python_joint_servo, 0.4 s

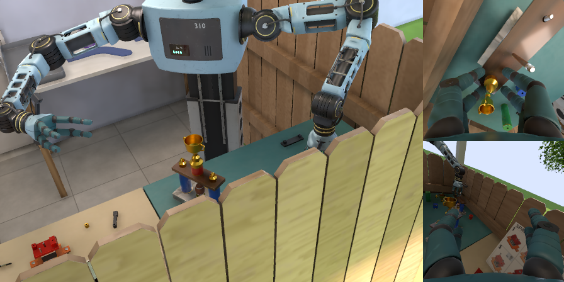R joints 66 64 -73 76 -10 70 153, 541 -226 389, 16 98 -7, 93 -12 35, 112, tips 19 -66 131, 19 66 131, -19 66 131, -19 -66 131. L joints 22 103 -53 121 85 -58 101, 318 428 158, 0 0 -100, -23 -97 0, 27, tips 19 22 131, 19 -22 131, -19 -21 131, -19 21 131. Torso joints 791. Base. Camera 1304 374 1035, -75 -22 -62, -22 97 -8
right.servo_j([1.147, 1.125, -1.273, 1.328, -0.181, 1.219, 2.672])
right.gripper.move(0.112)
right.move_thumb(0.019, -0.066, 0.131)
right.move_index(0.019, 0.066, 0.131)
right.move_middle(-0.019, 0.066, 0.131)
right.move_ring(-0.019, -0.066, 0.131)
left.servo_j([0.382, 1.798, -0.919, 2.115, 1.481, -1.014, 1.771])
left.gripper.move(0.027)
left.move_thumb(0.019, 0.022, 0.131)
left.move_index(0.019, -0.022, 0.131)
left.move_middle(-0.019, -0.021, 0.131)
left.move_ring(-0.019, 0.021, 0.131)
torso.move(0.791)
base.move(0.000, 0.000, 0.000)

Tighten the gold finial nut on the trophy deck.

right.servo_j([1.148, 1.119, -1.274, 1.321, -0.182, 1.221, 2.673])
left.servo_j([0.389, 1.793, -0.927, 2.109, 1.480, -1.012, 2.708])
left.move_thumb(0.019, 0.021, 0.131)
base.move(0.000, 0.000, 0.001)
